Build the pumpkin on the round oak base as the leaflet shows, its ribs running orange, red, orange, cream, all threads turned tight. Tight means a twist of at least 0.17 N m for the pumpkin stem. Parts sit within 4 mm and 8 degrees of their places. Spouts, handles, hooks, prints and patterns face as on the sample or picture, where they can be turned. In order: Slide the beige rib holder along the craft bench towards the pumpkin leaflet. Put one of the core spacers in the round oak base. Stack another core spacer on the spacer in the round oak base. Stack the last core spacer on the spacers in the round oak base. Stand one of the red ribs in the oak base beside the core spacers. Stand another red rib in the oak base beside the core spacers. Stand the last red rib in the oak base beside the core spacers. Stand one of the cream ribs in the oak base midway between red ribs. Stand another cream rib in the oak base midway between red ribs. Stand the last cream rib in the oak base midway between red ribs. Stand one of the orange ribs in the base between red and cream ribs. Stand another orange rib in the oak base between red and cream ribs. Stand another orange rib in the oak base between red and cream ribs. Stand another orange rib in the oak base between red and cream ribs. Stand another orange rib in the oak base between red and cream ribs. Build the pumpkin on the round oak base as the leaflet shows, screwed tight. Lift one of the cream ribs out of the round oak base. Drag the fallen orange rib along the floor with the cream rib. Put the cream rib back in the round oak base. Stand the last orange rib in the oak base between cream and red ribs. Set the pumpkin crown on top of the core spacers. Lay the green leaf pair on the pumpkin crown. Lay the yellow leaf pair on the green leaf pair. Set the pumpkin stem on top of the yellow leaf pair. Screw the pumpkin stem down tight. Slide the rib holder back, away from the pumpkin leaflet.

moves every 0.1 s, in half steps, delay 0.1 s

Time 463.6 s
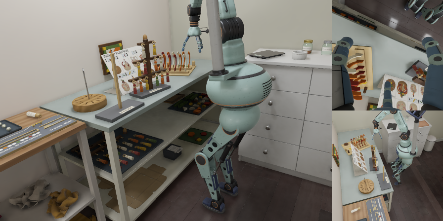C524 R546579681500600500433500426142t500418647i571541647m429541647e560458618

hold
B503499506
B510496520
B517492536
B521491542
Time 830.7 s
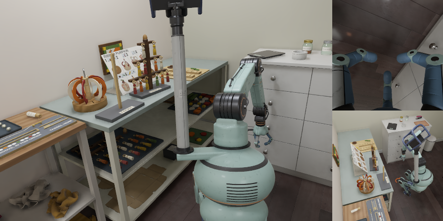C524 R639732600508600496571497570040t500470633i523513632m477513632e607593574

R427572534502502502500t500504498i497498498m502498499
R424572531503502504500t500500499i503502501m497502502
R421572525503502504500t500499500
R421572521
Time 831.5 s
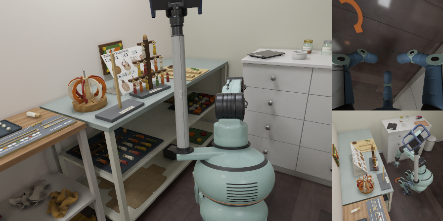C524 R608762610505600498574498567041t500471632i525514632m476514633e591618582

R418572497502504502500
R419570493503504504500
R420570487503504504500
R419572481503504504500
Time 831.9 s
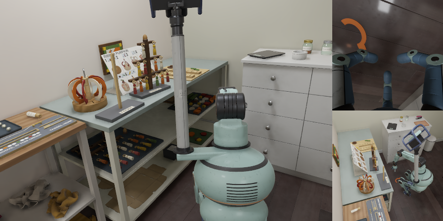C524 R587779609503600499576498565041t500471632i525514632m476514633e578635582

R422572474503504504500
R427574467
R433574460500504502500
R441574456501504504500
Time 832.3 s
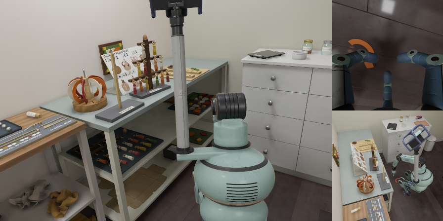C524 R573794603502600499577499564041t500471632i525514632m476514633e570646579

R454568454
R469558457502502502500
R481544467
R491530475
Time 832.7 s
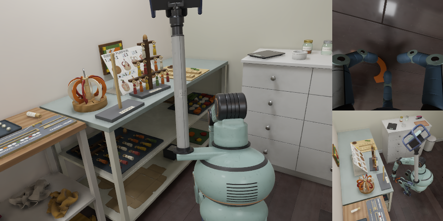C524 R564808594500600500579500562041t500471632i525514632m476514633e563662571

R497516486
hold
R500500500
hold
R500500498
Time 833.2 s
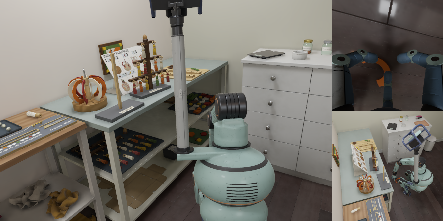C524 R564810592500600500579500562041t500471632i525514632m476514633e563664569

R502506487500502500500
R501514475
R502520467500502500500
R503522463500502500500
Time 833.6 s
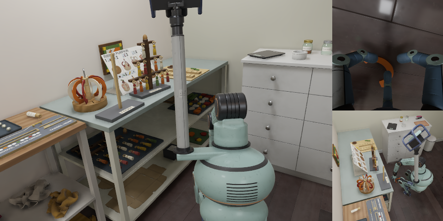C524 R564813587500600500580500561041t500471632i525514632m476514633e563666568

R503522463500504500500
R503522461
R504520467500502500500
R503516473
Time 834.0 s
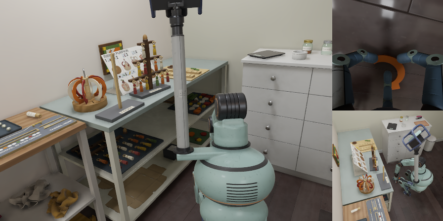C524 R564818579500600500581500559041t500471632i525514632m476514633e564670565

R503510483
hold
R500500500
hold
R498500500
R494502501500498500500
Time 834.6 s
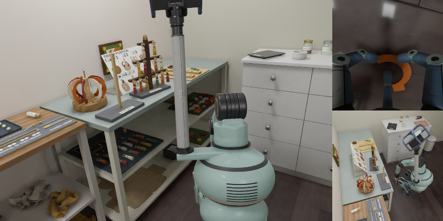C524 R565819577500600500581500559041t500471632i525514632m476514633e564671564

R488506502500496500500
R491510504500496500500
R494512503500496500500
R498508500
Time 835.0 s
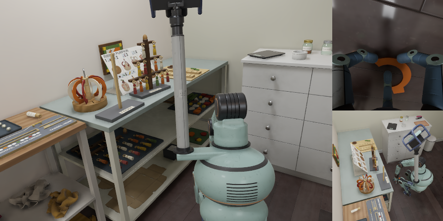C524 R563821578500600500579500561041t500471632i525514632m476514633e563673562

hold
hold
R500502500
R500504500
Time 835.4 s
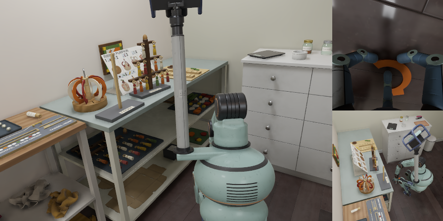C524 R563821578500600500579500561041t500471632i525514632m476514633e563674562

R500506498
R500508498
R500506500
R498506502
